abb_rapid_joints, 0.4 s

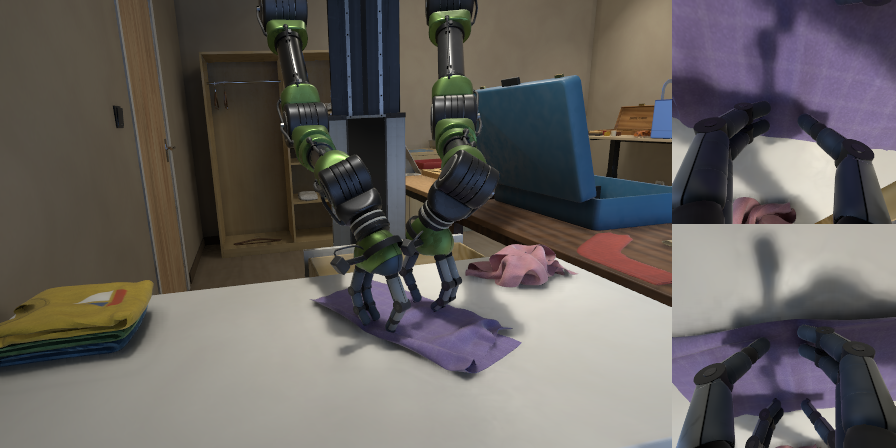R joints -16 31 50 22 -46 146, 669 -15 823, -2 2 -100, -77 -64 0, 30, tips 0 -24 145, 12 23 146, -12 23 147. L joints -9 31 49 33 -103 56, 590 79 823, 2 -1 -100, -69 -72 0, 30, tips 0 24 145, 12 -23 147, -12 -23 147. Torso joints 700. Base. Camera 1327 -56 1149, -97 -4 -24, -3 100 -4
T_ROB_R: MoveAbsJ [-16.3,31.2,49.6,22.2,-45.7,146.4], vmax, fine, tool0;
T_ROB_R: g_MoveTo 30.0;
T_ROB_R: Set_thumb [0.0,-24.1,145.4];
T_ROB_R: Set_index [11.5,23.0,146.4];
T_ROB_R: Set_middle [-11.5,23.1,146.5];
T_ROB_L: MoveAbsJ [-9.1,31.4,49.2,33.2,-102.7,55.7], vmax, fine, tool0;
T_ROB_L: g_MoveTo 29.7;
T_ROB_L: Set_thumb [0.0,24.0,145.3];
T_ROB_L: Set_index [11.5,-22.6,146.5];
T_ROB_L: Set_middle [-11.5,-23.0,146.7];
Set_torso [699.6];
Set_base [0.0,0.0,0.0];

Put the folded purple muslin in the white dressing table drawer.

T_ROB_R: MoveAbsJ [-16.3,31.7,47.7,22.8,-44.4,145.5], vmax, fine, tool0;
T_ROB_R: Set_thumb [0.0,-24.0,145.3];
T_ROB_R: Set_index [11.5,23.4,146.3];
T_ROB_R: Set_middle [-11.5,22.6,146.4];
T_ROB_L: MoveAbsJ [-9.1,31.8,47.7,33.1,-101.8,55.0], vmax, fine, tool0;
T_ROB_L: g_MoveTo 29.9;
T_ROB_L: Set_thumb [0.0,24.1,145.3];
T_ROB_L: Set_index [11.5,-22.7,146.5];
T_ROB_L: Set_middle [-11.5,-22.6,146.6];
Set_base [0.0,-0.1,0.0];
